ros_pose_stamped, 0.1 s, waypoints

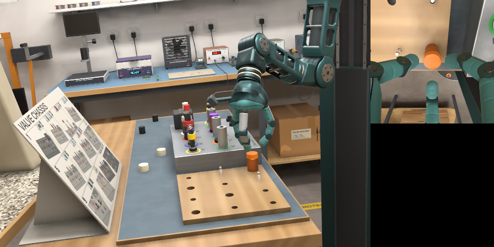R 449 -19 101, -1 -1 -100, -94 -35 1, 41, tips 0 -29 152, 25 14 153, -25 14 153. Base. Camera 1274 640 452, -65 -71 -26, -71 69 -10
pose: {position: {x: 0.4486, y: -0.0188, z: 0.1005}, orientation: {x: 0.822, y: -0.570, z: -0.001, w: 0.004}}
gripper: {position: 0.0410}
thumb: {thumb_x: 0.0000, thumb_y: -0.0294, thumb_z: 0.1524}
index: {index_x: 0.0247, index_y: 0.0143, index_z: 0.1527}
middle: {middle_x: -0.0247, middle_y: 0.0143, middle_z: 0.1525}
base: {forward: 0.0000, left: 0.0000, turn_left: 0.000}

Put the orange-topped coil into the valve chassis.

pose: {position: {x: 0.4482, y: -0.0188, z: 0.0964}, orientation: {x: 0.824, y: -0.567, z: 0.001, w: 0.003}}
gripper: {position: 0.0412}
thumb: {thumb_x: 0.0000, thumb_y: -0.0285, thumb_z: 0.1528}
index: {index_x: 0.0249, index_y: 0.0146, index_z: 0.1528}
middle: {middle_x: -0.0249, middle_y: 0.0146, middle_z: 0.1526}
base: {forward: 0.0006, left: 0.0000, turn_left: 0.000}
